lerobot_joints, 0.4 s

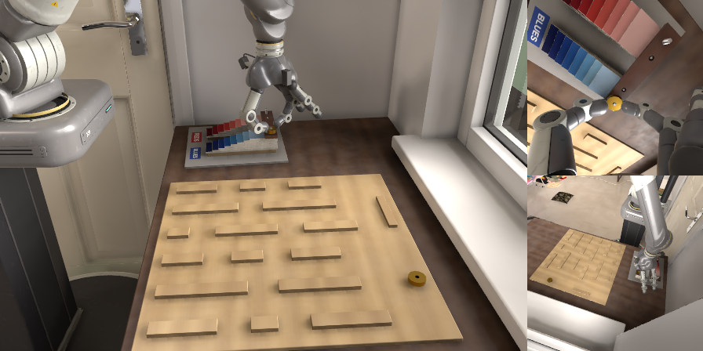R joints 22 38 53 115 -57 57 -1, 514 172 70, 0 -1 -100, 76 65 0, 20, tips 0 -23 159, 30 122 159, 0 20 161, -30 123 158. Torso joints 652. Camera 549 -877 548, -5 86 -50, 100 4 -2
{"j1.pos": 21.9, "j2.pos": 38.4, "j3.pos": 53.1, "j4.pos": 114.6, "j5.pos": -57.3, "j6.pos": 56.8, "j7.pos": -0.6, "grip.pos": 13, "thumb_x.pos": 0.0, "thumb_y.pos": -23.3, "thumb_z.pos": 158.5, "index_x.pos": 30.3, "index_y.pos": 121.6, "index_z.pos": 159.3, "middle_x.pos": 0.0, "middle_y.pos": 19.6, "middle_z.pos": 160.6, "ring_x.pos": -30.3, "ring_y.pos": 123.1, "ring_z.pos": 158.5, "t1.pos": 652.3}

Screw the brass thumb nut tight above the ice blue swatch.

{"j1.pos": 16.5, "j2.pos": 34.9, "j3.pos": 45.5, "j4.pos": 114.1, "j5.pos": -49.0, "j6.pos": 53.7, "j7.pos": 41.7, "grip.pos": 3, "thumb_x.pos": 0.0, "thumb_y.pos": -7.8, "thumb_z.pos": 149.5, "index_x.pos": 30.3, "index_y.pos": 108.8, "index_z.pos": 168.6, "middle_x.pos": 0.0, "middle_y.pos": -5.9, "middle_z.pos": 145.6, "ring_x.pos": -30.3, "ring_y.pos": 109.8, "ring_z.pos": 169.0, "t1.pos": 651.6}
